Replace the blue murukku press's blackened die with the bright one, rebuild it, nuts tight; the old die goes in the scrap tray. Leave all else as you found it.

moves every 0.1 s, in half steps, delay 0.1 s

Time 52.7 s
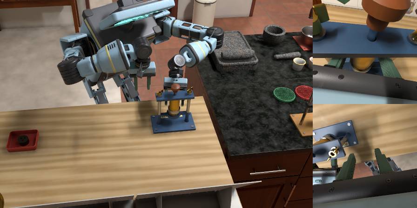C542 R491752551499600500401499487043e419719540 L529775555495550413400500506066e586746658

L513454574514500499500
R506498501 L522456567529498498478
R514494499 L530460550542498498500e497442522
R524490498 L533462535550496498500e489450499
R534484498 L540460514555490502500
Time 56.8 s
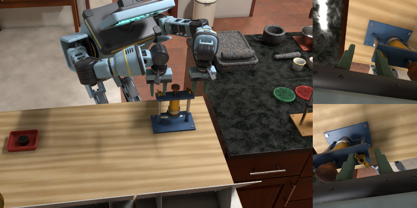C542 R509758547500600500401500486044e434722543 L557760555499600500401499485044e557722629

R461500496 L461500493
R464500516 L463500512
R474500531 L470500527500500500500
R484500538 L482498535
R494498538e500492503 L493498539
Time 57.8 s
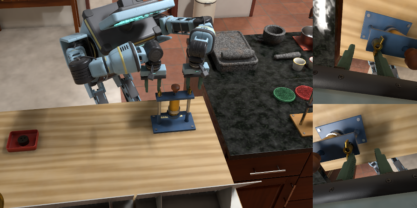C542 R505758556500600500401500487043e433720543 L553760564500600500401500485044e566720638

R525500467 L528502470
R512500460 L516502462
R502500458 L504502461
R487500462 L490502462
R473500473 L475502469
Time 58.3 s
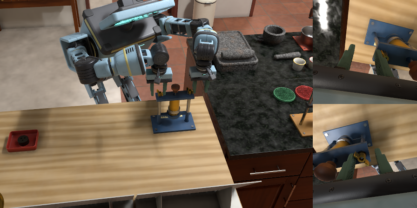C542 R509758548500600500401500486043e434722543 L558760556499600500401499485044e558722630

R460500488 L462500484
R460500504 L460498501
R469500522 L468498518
R482500535 L479500532
R491500540 L488500540
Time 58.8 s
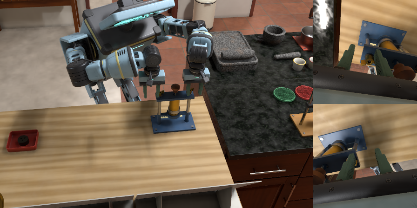C542 R501759548500600500401500487044e427722541 L549760555500600500401500485044e559721631

R500500541 L497500541
R515500534 L513498536
R532500523 L528500526
R541500506 L542500510
R541500493 L542502495
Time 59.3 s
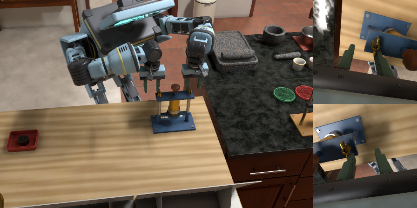C542 R504759556499600500401499487043e432721542 L552760563500600500401500486044e566721638

R530500476 L534502478
R515502465 L518502465
R503502456 L506500459
R496502457 L499500460
R481502467e477498493 L483502465
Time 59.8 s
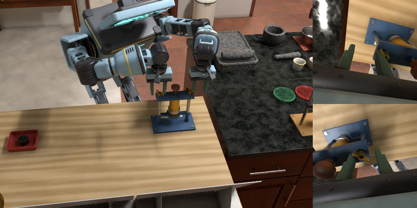C542 R509759548500600500401500486043e435723543 L558760557499600500401499485044e559723630

R468500482 L467500478
R459500500 L458500495
R462500513 L461498508
R473500527 L473498524e524486527
R487498538 L486500537
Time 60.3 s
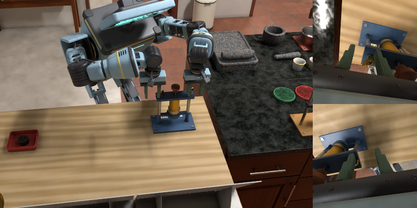C542 R501759547500600500401500487044e427722540 L550761554500600500401500485044e558721630

R498498542 L497500544
R508500542 L504500540
R522500531 L522498531
R535500515 L537500517
R540500496 L541502500
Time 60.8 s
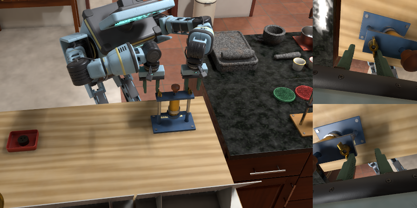C542 R503759556500600500401500487043e431721542 L551760563500600500401500485044e566721638

R537500483 L540502486
R525502470 L528502470
R510502461 L511502463
R499502457 L500502459
R489502460 L492502461
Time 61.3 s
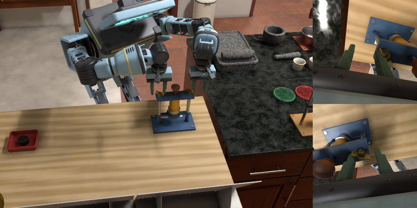C542 R509759550500600500401500486043e435722543 L558760558499600500401499485044e560722632

R473500473e470498491 L476502470
R460500488e463496489 L463500486
R461500508e464498490 L460498504
R469500525e472496494 L465498520
R481500533 L478500533
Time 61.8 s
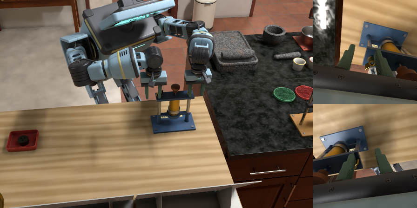C542 R502759546500600500401500487044e427722541 L551761554500600500401500485044e557722630

R492498537 L492500537
R504500540 L501500540
R516500539 L512498537
R531500526 L528500526
R539500507 L539500510
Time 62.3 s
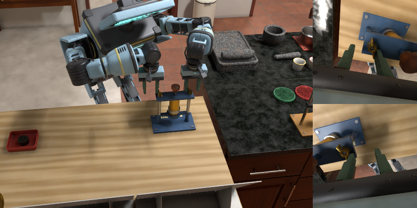C542 R502759556500600500401500487043e430721542 L550761563500600500401500485044e566721638

R536500487 L538502490
R527500476 L531502478
R518500478 L527502479
hold
R515502483
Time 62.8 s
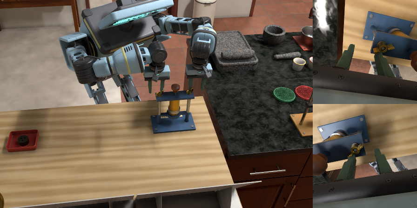C542 R507759555498600501401498485042e435722543 L554761563499600501401499488046e565722636

hold
R512502486 L520502487
R502502499 L510502497
R496494508 L502494506
R496466508 L502468506
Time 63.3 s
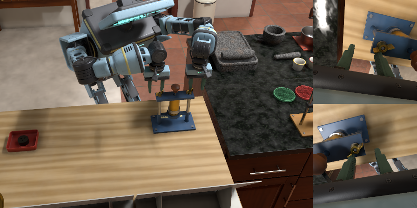C542 R507759556499600500401499486043e434721543 L554760564499600501401499487044e566722638

R489438506499502498526 L504440505499496498526
R473422508e484460512 L507420509
R461426508e473458511 L511420514
R463440509 L515436516
R472458507 L513458513
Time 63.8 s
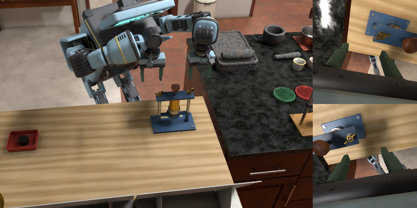C542 R500741558500600500401500487069e429712545 L557742567500600500401500485070e563714639

R487480503 L508480507
hold
hold
hold
hold
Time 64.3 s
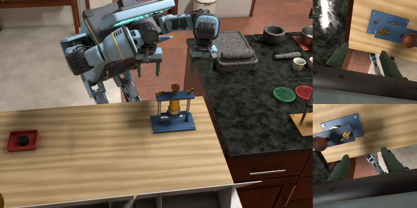C542 R498738558500600500401500487069e428711546 L558740568500600500401500485070e562713639

hold
hold
hold
hold
hold
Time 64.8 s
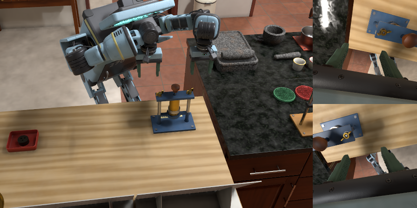C542 R498738558500600500401500487069e428711546 L558740568500600500401500485070e562713639

done
